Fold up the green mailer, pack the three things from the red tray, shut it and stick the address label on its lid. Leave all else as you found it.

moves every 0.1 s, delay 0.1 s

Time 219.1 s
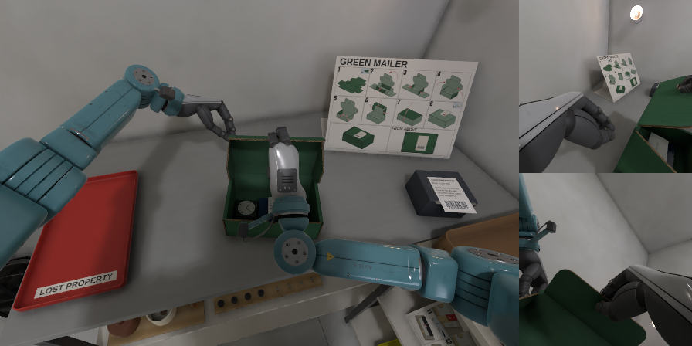C547 R508582348496520598502402520000t517543624i523554625m507554626e581590279 L481597372554574461442500419000t515457623i521447625m504450625e425559303 E500548

R498525498508499499500 L518501501i500503499
R498517499504500499500e494502500 L510500501
Rt504532483i497480490 Lt501498500
L500500500
hold
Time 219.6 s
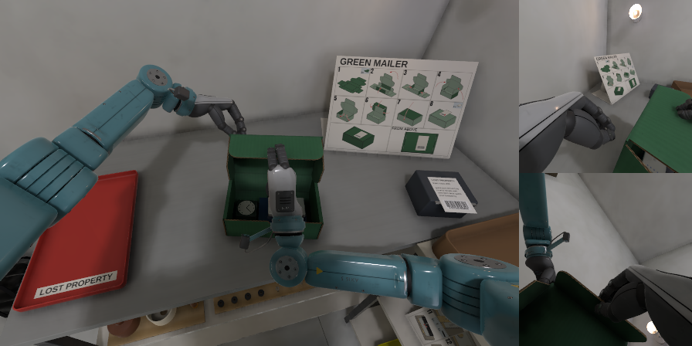C547 R508589346496508600501400508000t516541624i521552625m507553625e578592278 L487597372554574461442500419000t515457624i521447625m504450625e428560304 E500548

Rt505533482
R499503501t504526488i499485493m498487493 L501501501
R499507499t501509497i500495498m499496498 L511500500
R499512497498500500500t500499500i500501500m501500500 L521500498t500498499
R500513497t501499500m504501500 L526500497
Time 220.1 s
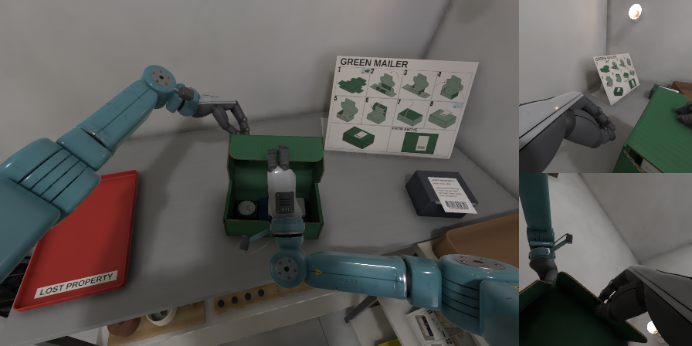C547 R508590346496508600500400508000t515540625i521553625m503554625e578593277 L491597372555574461442500419000t515457624i521447625m504450625e429560304 E500548

R499511498497499501500t501499500i500502500m502501500 L525500497e510498502
R499511499t500499499i500501499m501501499 L515500495
R499512500497500500500t500494500i500505500m501504499 L504500492
R499511500494500500500t500487500i499512500m500510499 L499502490
R499510500491500500500t500483499i499519499m500516498 L499501491
